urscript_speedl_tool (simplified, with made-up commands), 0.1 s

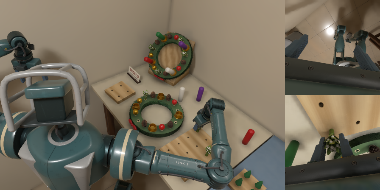R 307 854 677, -13 97 21, -87 -1 -50, 31. L -488 632 756, 0 100 0, 98 0 -19, 110. Base. Camera 1716, 1 68 73, 100 -2 0

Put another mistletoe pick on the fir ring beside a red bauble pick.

right: speedl(in_tool([0.000, 0.000, 0.000, 0.00, 0.00, 0.00]), a=5)
right: rq_move(190)
left: speedl(in_tool([0.000, 0.000, 0.000, 0.00, 0.00, 0.00]), a=5)
left: rq_move(0)
set_base([0.000, 0.000, 0.00])
